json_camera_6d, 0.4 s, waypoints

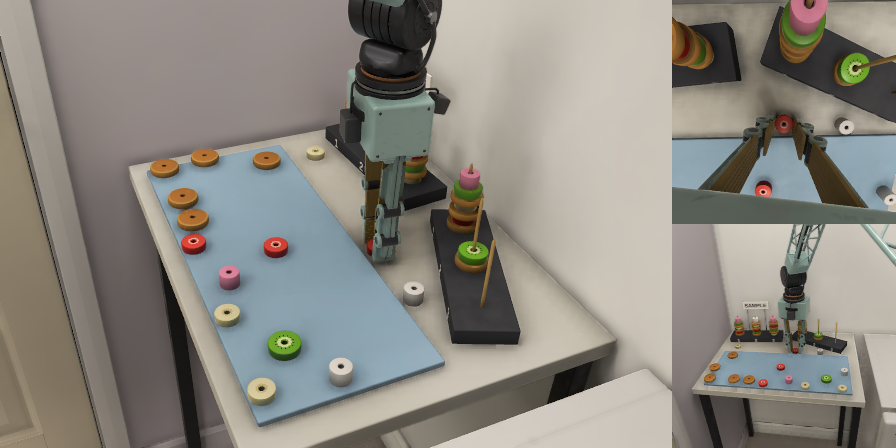R 63 18 1060, -2 81 58, 26 57 -78, 35. Camera 659, 2 -81 -58
{"arm": {"position": [0.063, 0.018, 1.060], "rotation": [0.966, -0.133, 0.221, 0.257, 0.566, -0.783], "gripper": 0.035}}

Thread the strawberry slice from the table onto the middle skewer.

{"arm": {"position": [0.071, -0.006, 1.037], "rotation": [0.966, -0.134, 0.220, 0.256, 0.568, -0.782], "gripper": 0.034}}
